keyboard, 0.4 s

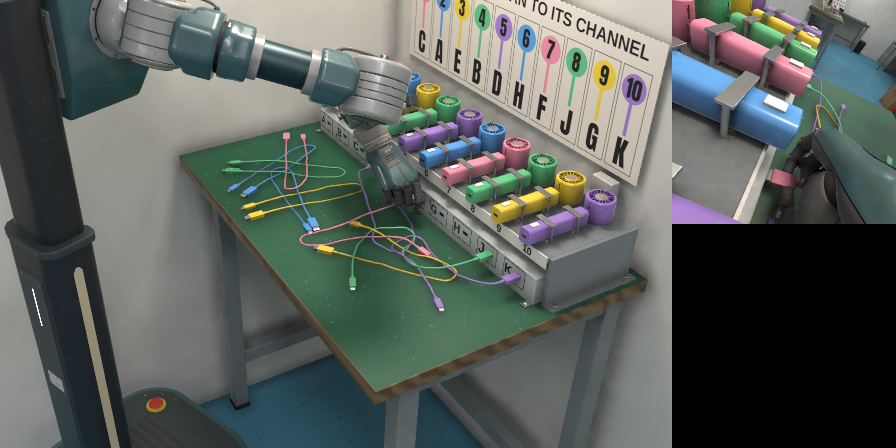R 149 868 1387, 23 97 12, 44 0 -90, 1, tips 13 36 105, 19 60 107, 7 45 63, -10 43 55, -22 42 50. Base. Camera 892, 0 55 83, 100 0 0

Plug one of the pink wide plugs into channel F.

> a1 r1 w3 i2 j1 x1
